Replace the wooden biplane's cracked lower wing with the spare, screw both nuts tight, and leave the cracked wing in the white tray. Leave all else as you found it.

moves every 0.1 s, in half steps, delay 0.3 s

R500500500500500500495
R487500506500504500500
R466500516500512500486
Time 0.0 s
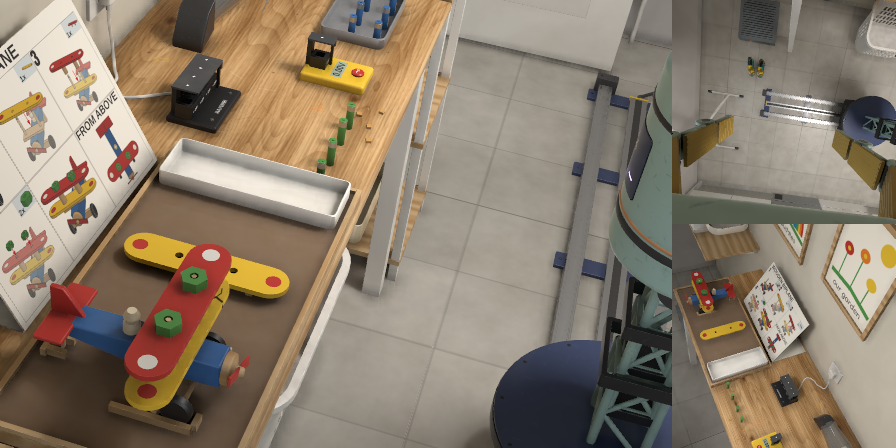C538 R610696423500600500526500597176e641537509

R438498529500520500500
R415498538500526500488
R401498545500532500500
R396498546500534500488
R397498548500534500500
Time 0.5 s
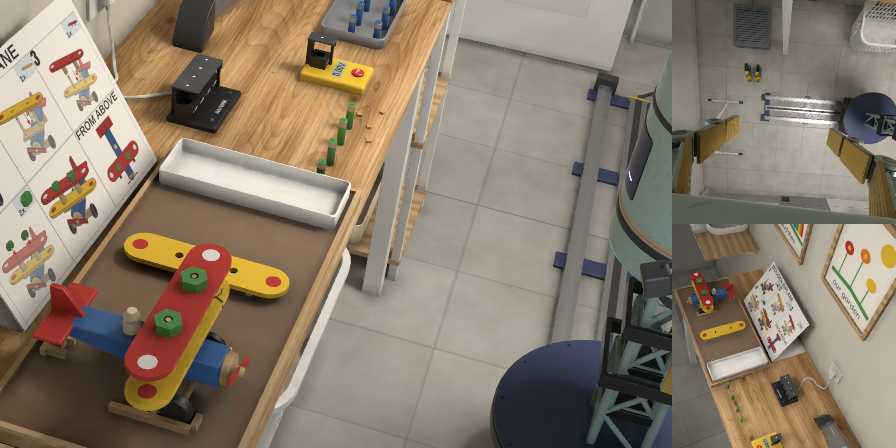C538 R601696427500600500536500593158e637537511

R397498548502532501489
R397500548501532503500
R398500546501534503489
R399500549501534503500
R397500548501532503488
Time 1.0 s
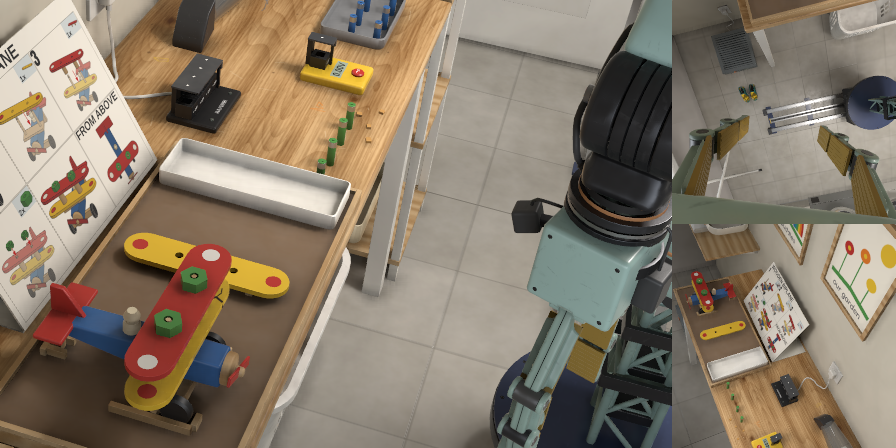C538 R573695439501600500562499578131e622537518

R397498548502532504500
R397498548502532504488
R398500546501534503500
R397500548501534503489
R396500546501532503500
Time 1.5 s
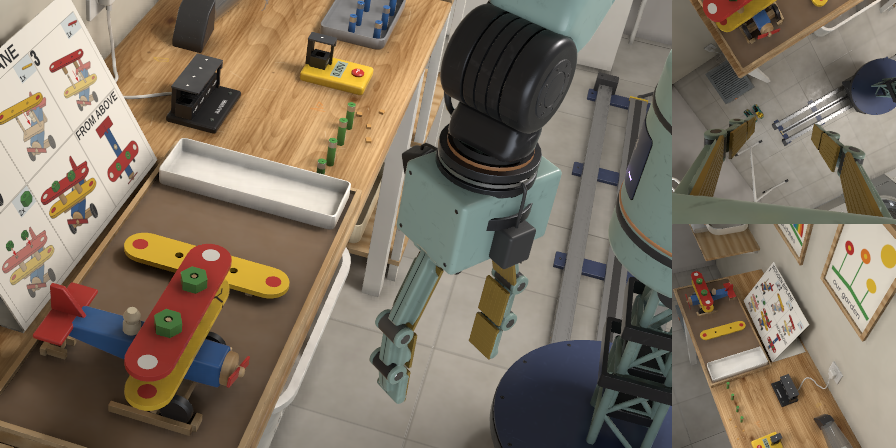C538 R546695452501600500583499555107e607540525

R398500546501532503490
R397498548501532503500
R397498548501532503492
R397502548501528503500
R397502548502526504491
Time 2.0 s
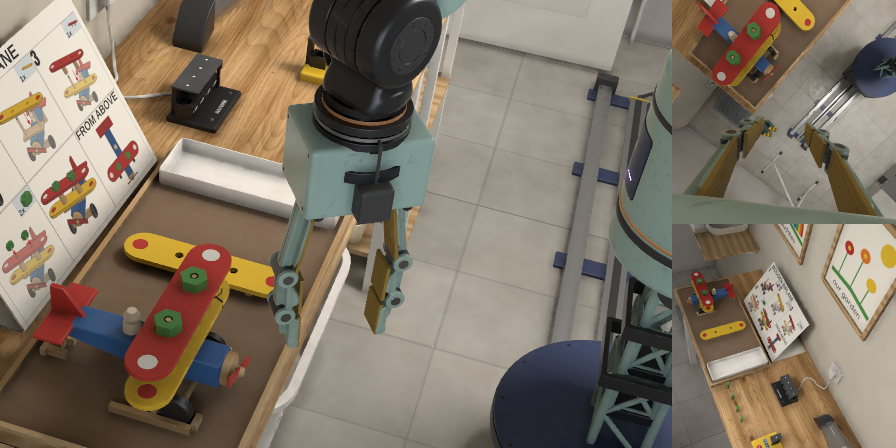C538 R522695463501600499595499531082e592545532

R398506546502526504500
R398510546501528503484
R405520543501534503500
R415530538499542504490
R444538523499538504500
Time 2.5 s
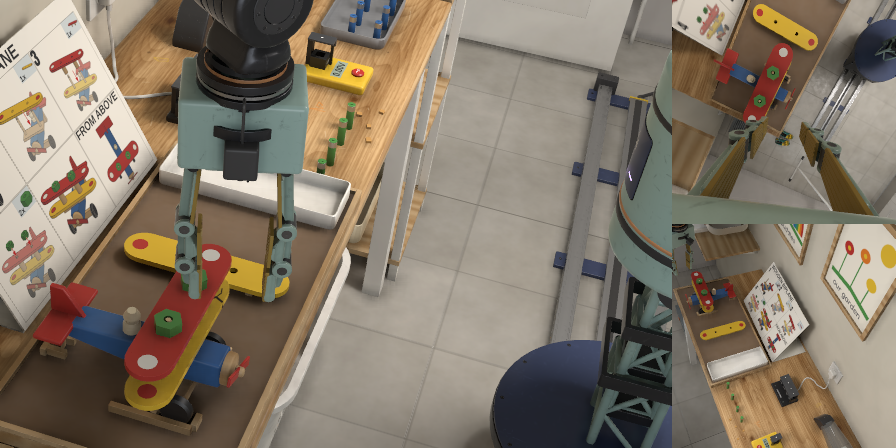C538 R492695476501600500600499502061e577554538

R473538511499524504500
R496526499501510506500
R504514498502504504500
hold
R501502498499500502500
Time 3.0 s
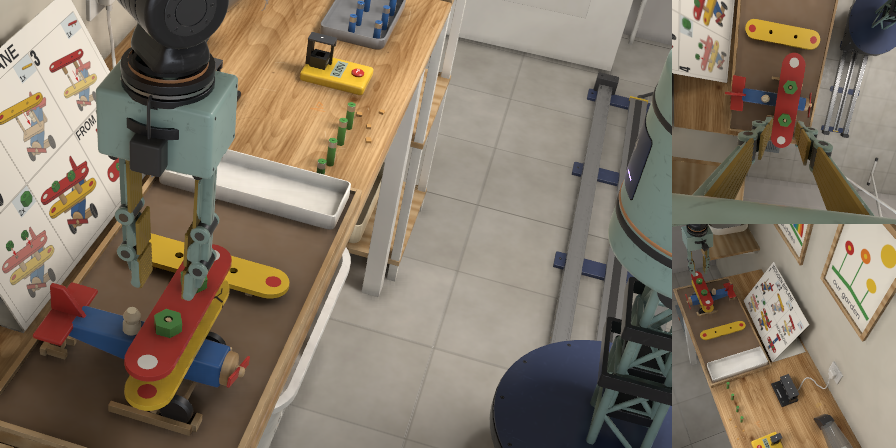C538 R477703483501600500596498473046e565566541

hold
hold
hold
R500508500500490500500
R500514500500478500500
